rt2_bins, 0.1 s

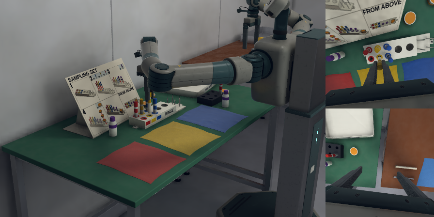R 419 -429 259, 0 0 -100, 0 -100 0, 128. L 515 396 140, 0 0 -100, 0 -100 0, 18. Base. Camera -820 2006 899, 57 -73 -36, -79 -62 1

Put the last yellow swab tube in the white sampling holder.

0 128 128 128 128 128 128 0 128 128 125 128 128 128 232 128 128 128
